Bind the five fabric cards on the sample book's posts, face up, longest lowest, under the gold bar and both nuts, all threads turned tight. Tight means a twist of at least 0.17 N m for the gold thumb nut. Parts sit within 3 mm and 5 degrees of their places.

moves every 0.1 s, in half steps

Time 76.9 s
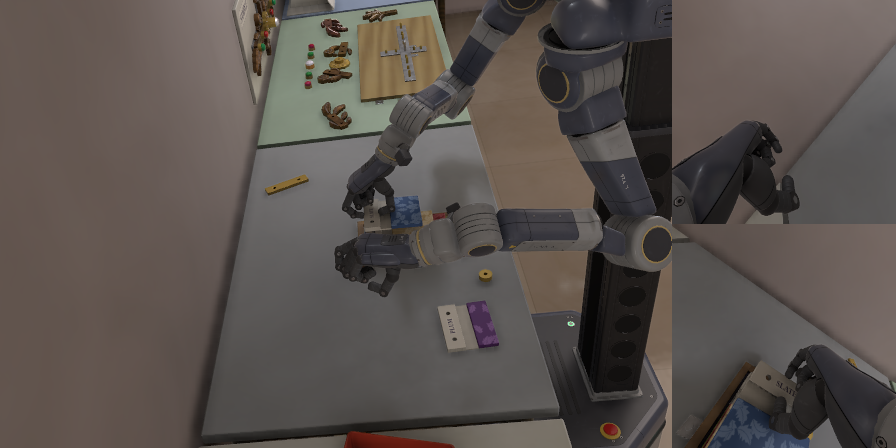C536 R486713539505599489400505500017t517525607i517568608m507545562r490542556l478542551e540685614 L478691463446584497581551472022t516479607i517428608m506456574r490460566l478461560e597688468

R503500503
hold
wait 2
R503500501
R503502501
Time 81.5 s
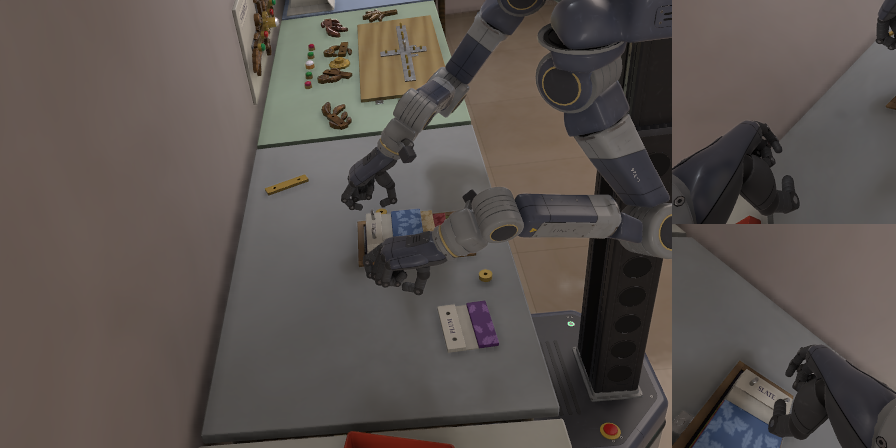C536 R487707543501600497400501500022t516521607i517572608m507544574r490541564l478539559e537683614 L494698466465594496592534483022t516479607i517428608m506456574r490460566l478461560e606687473

R519456559499494522500r500500502e553520547 L574540516505484472500
R522474567498492525500r500500502l500501501e592536548 L567538515504484472500
R521482565498494527500e609534541 L560538514504484474500
R516482558500494526500e584510554 L552540510504486479500
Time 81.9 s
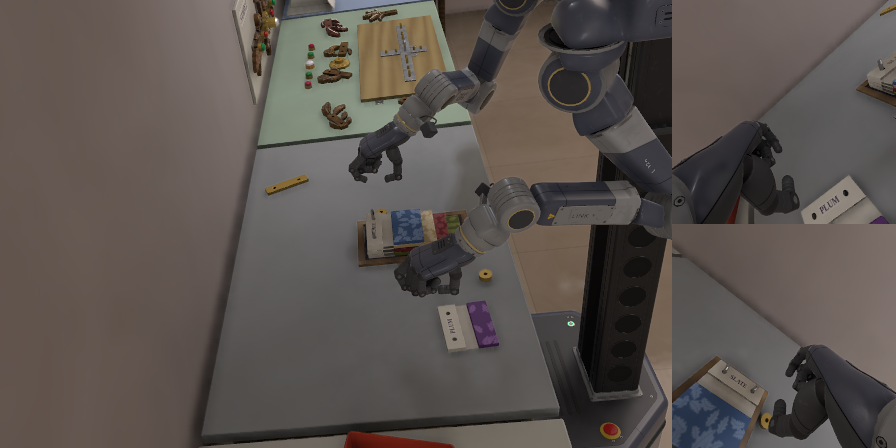C536 R491701556482598494402481495022t516521607i517572608m507544574r490540566l478539560e554689624 L509707469484599496599516495022t516479607i517428608m506456574r490460566l478461560e616682476

R514484555499494524500e541478582 L545540509505488481500
R512486564499496524500e523450612 L540548507504490479500
R514486583500494526500e537426628 L533562506503492477500
R514486594500492526500 L524564505505494481500
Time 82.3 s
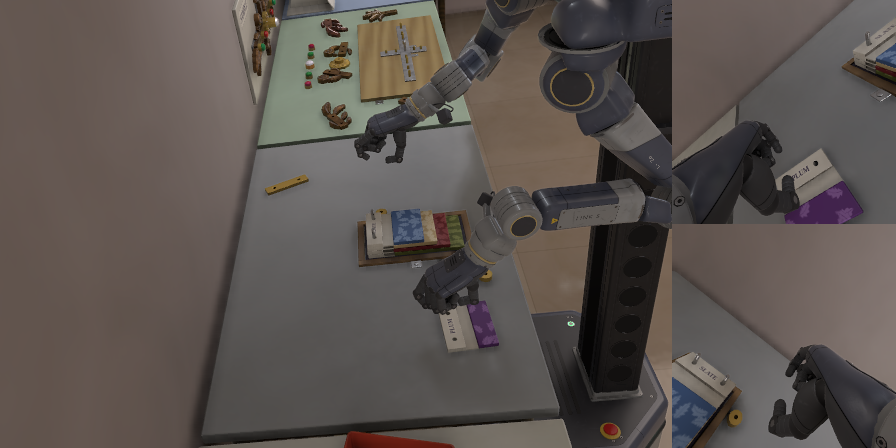C536 R492698572462592493408462490022t516521607i517572608m507544574r490541566l478539560e563680646 L517720470501600499600500503022t516479607i517428608m506456574r490460566l478461560e620680477

R507486599501492523500 L512548503503496488500
R499484600504492520500 L504528500501498493500
R488484599507494517500 L502512499
R478486596507494512500 L500502500
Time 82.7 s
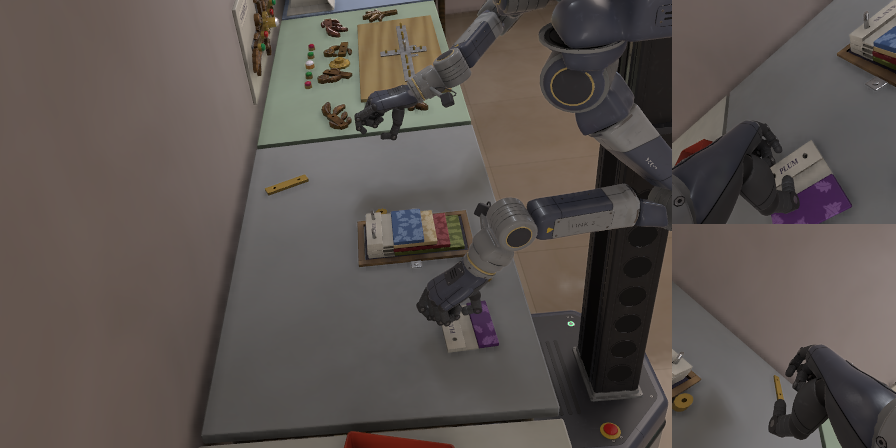C536 R490694594450586494415450484022t516521607i517572608m507544574r490541566l478539560e580660666 L518725471505600500600495504022t516479607i517428608m506456574r490460566l478461560e619681478

R469486596510494509500e541422535
R465488591511496506500e522430527
R467488581509496505500
R472490568506496504500
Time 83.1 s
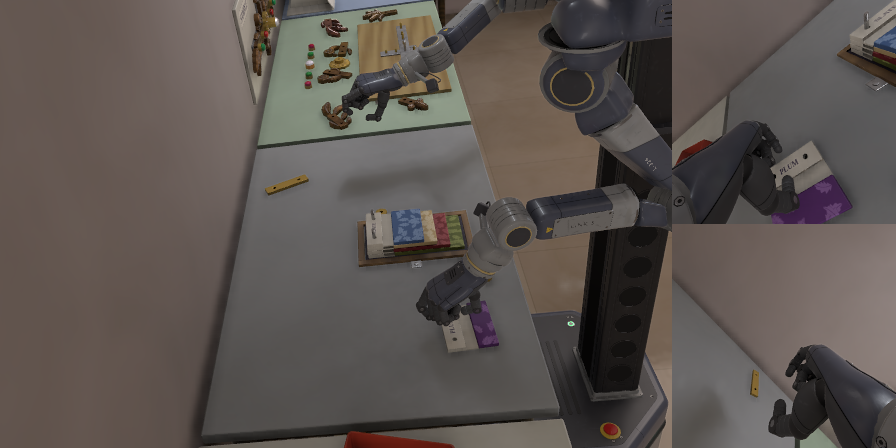C536 R482692613447584498418447477022t516521607i517572608m507544574r490541566l478539560e587644672 L518725471505600500600495504022t516479607i517428608m506456574r490460566l478461560e618681478

R483492546505498502500
R491494525503500503500
hold
hold
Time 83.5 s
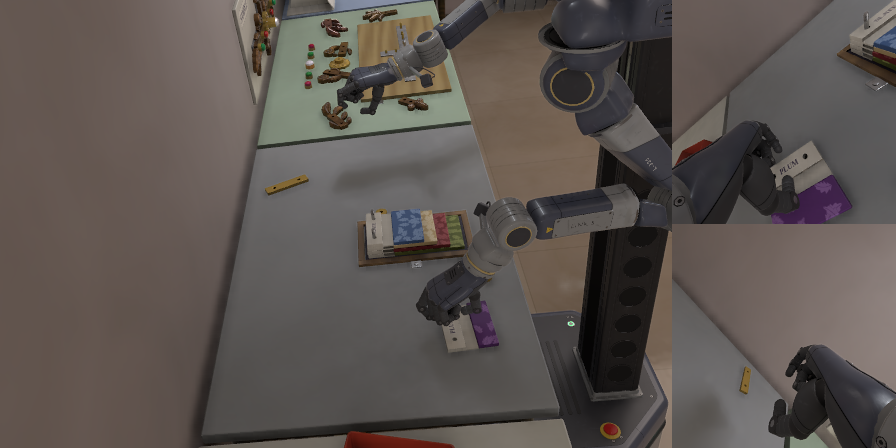C536 R480691618445584499419447476022t516521607i517572608m507544574r490541566l478539560e589642673 L518725471505600500600495504022t516479607i517428608m506456574r490460566l478461560e618681478

hold
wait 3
R500500496
hold
hold
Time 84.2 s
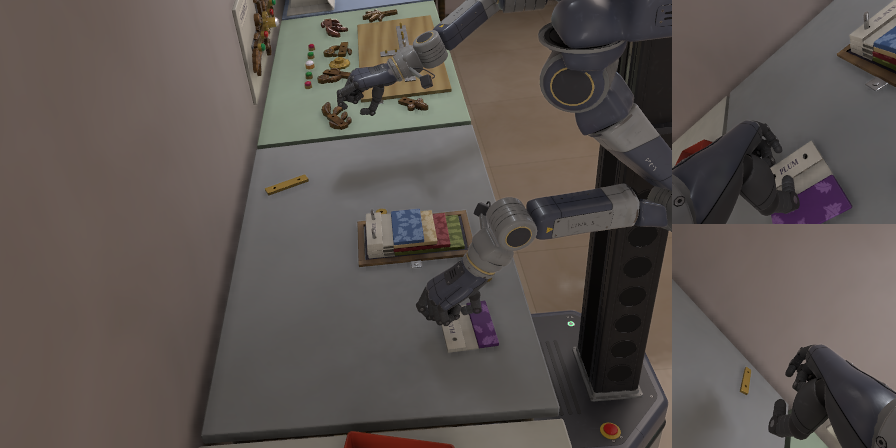C536 R480691618445584499419447476022t516521607i517572608m507544574r490541566l478539560e588642672 L518725471505600500600495504022t516479607i517428608m506456574r490460566l478461560e618681478

L502506499
L502514499
R502498499 L501522497
L503524497
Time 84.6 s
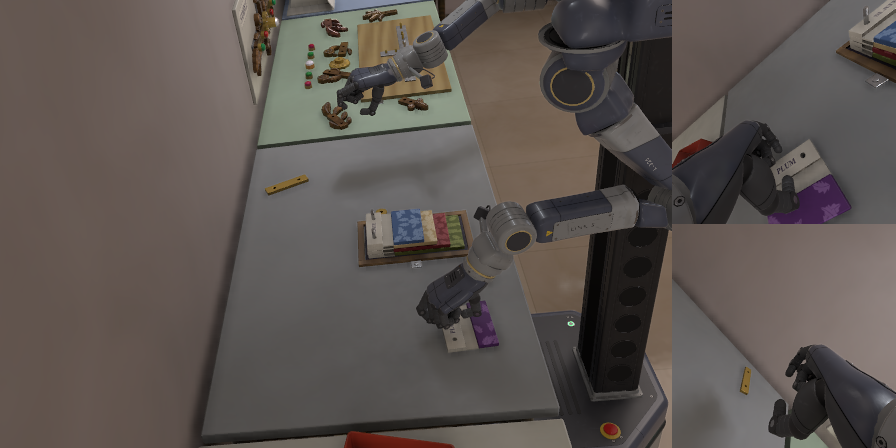C536 R480691618445584499419447476022t516521607i517572608m507544574r490541566l478539560e588642672 L518728471505600500600495504022t516479607i517428608m506456574r490460566l478461560e619681478

L502522499
L502518499t501495500i501504500
L502510499i501505500
L501506497i500501500
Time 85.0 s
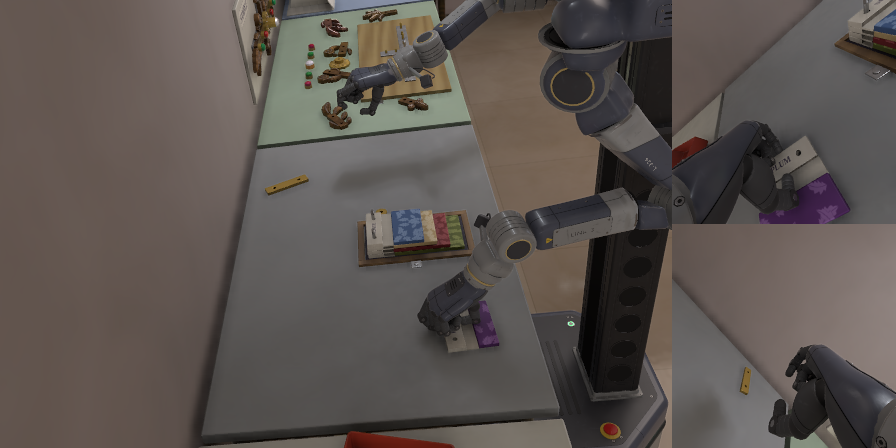C536 R480691618445584499419447476022t516521607i517572608m507544574r490541566l478539560e588642672 L518732471505600500600495504017t517475607i517430608m506456574r490460566l478461560e619681478

Lt500499500
Lt500498498i501504498m500500499r500500499l501500499
Lt500495498i501509497m500500497r500500497l501500497
Lt501491497i502512496
Lm500500497r500500497l501500497
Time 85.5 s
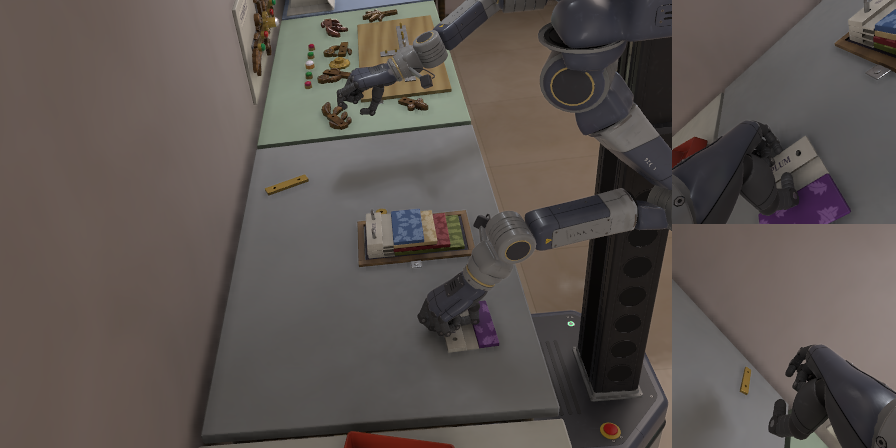C536 R480691618445584499419447476022t516521607i517572608m507544574r490541566l478539560e588642672 L518732471505600500600495504017t517475606i517431607m506456572r490460564l479461557e619681478

Lt501490497i502512496m500500497r500500497l501500497
Lm500500497
Lm500500497r500500497l500500498
L504502498m500500497r500500497l500500498
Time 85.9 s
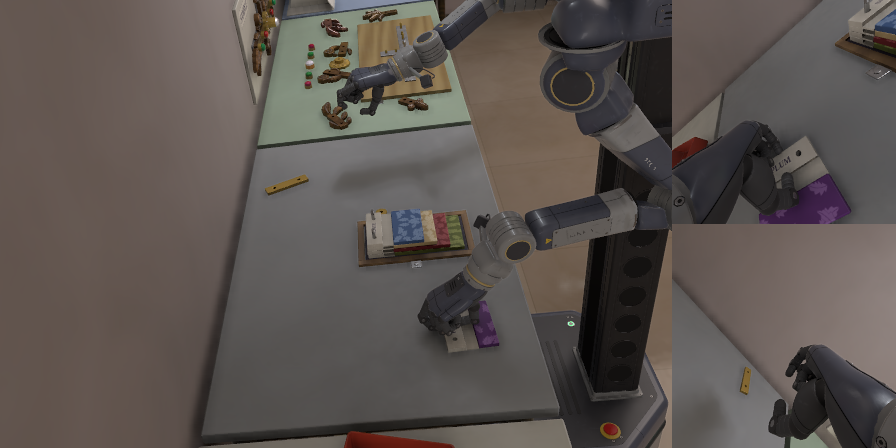C536 R480691618445584499419447476022t516521607i517572608m507544574r490541566l478539560e588642672 L518732471505600500600495504017t517475606i517431608m506456568r490460561l479461555e619681478

L504492498
L503476501m500500497r500499498l500499498
L499452507
L493436520500502500500e485508495
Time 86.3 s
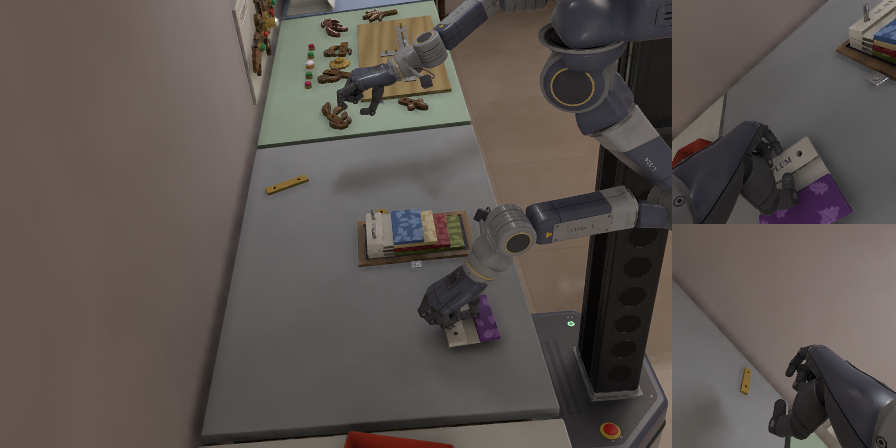C536 R480691617445584499419447476022t516521607i517572608m507544574r490541566l478539560e588642672 L518728471505600500600495504017t517476607i517432608m506456565r491460558l479460552e618681478

L484442548t500489496m500499498r499499498l500499499e472518496
L475458574499502498500e458528503
L468472589499502498500e447534507
L466480595501504497500r500498499l500499500e437534511
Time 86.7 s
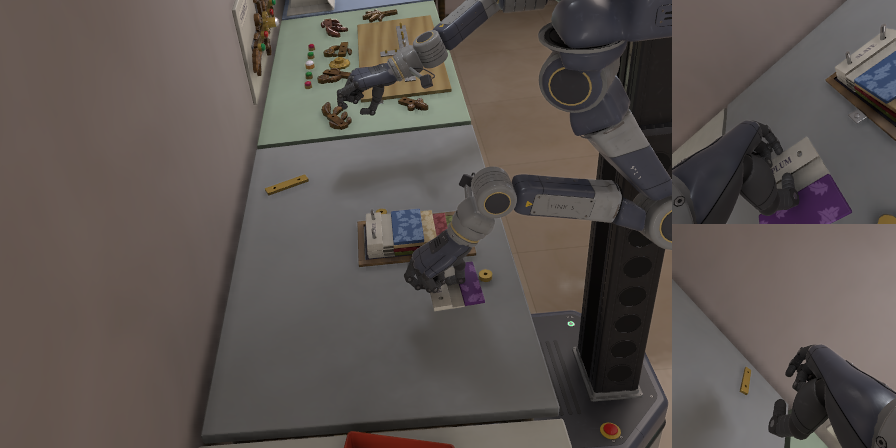C536 R480691618445584499419447476022t516521607i517572608m507544574r490541566l478539560e588642672 L513717486506600499600494503017t517476607i517432608m506455563r490458556l478459551e610686478

L467484597e431534516
L467486597500502500500
L467488597500504500500
L466488595
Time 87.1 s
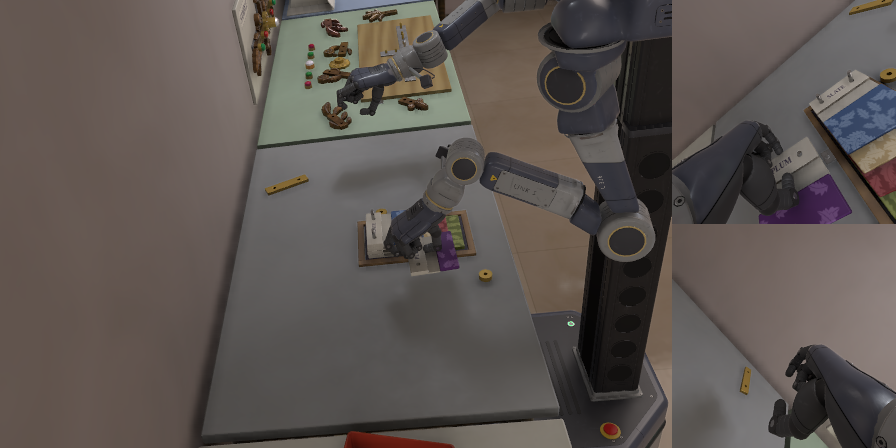C536 R480691618445584499419447476022t516521607i517572608m507544574r490541566l478539560e588642672 L506714504507600499600493501017t517476607i517432608m506455563r490457556l478458551e594693483

L468494589
L474498578500502500500
L482500555
L490502533
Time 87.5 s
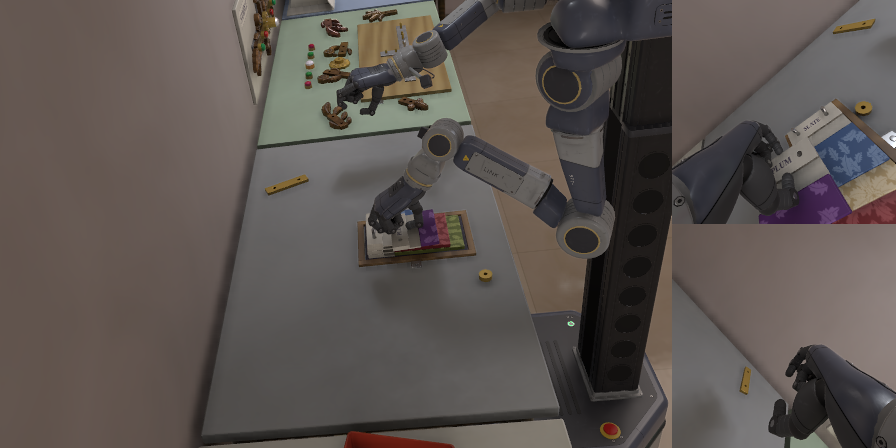C536 R480691618445584499419447476022t516521607i517572608m507544574r490541566l478539560e588642672 L499713523507600499600493499017t517476607i517432608m506455563r490457556l478458551e582696492

L497502512
hold
hold
hold
hold
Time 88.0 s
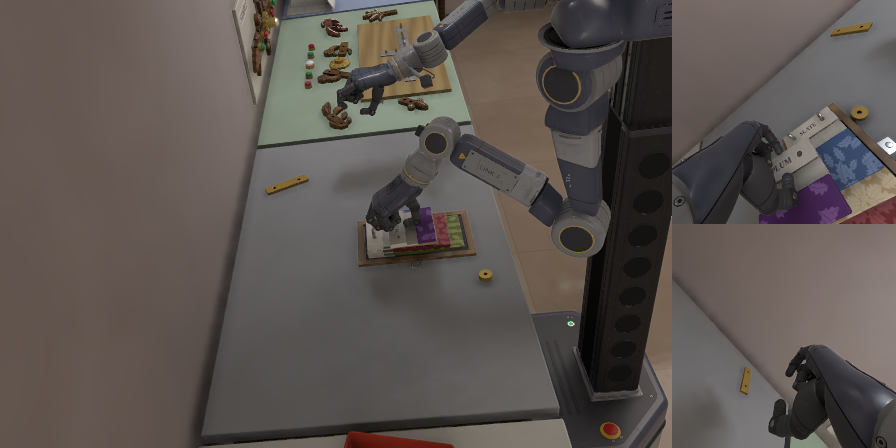C536 R480691618445584499419447476022t516521607i517572608m507544574r490541566l478539560e589642672 L498713526507600499600493499017t517476607i517432608m506455563r490457556l478458551e581697493

L502500495
hold
hold
hold
L497498503
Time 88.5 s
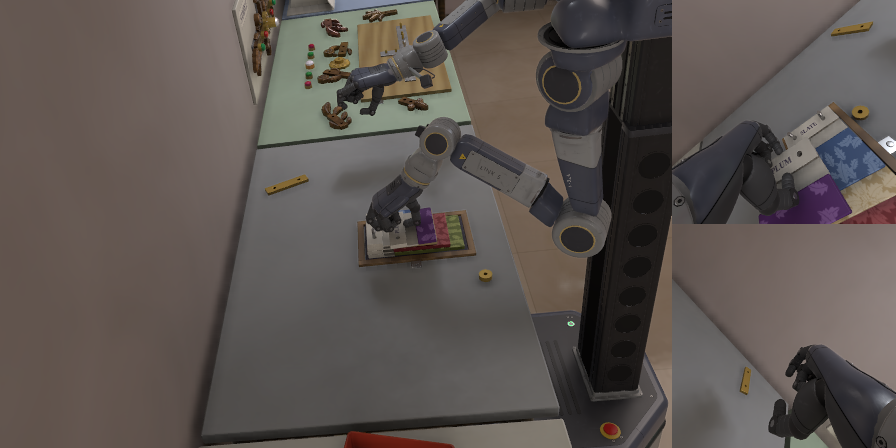C536 R480691618445584499419447476022t516521607i517572608m507544574r490541566l478539560e589642672 L498713526507600499600493499017t517476607i517432608m506455563r490457556l478458551e582696492

L493498509503500501500
L484500520
L477500527503500503500
L472500536504502505500
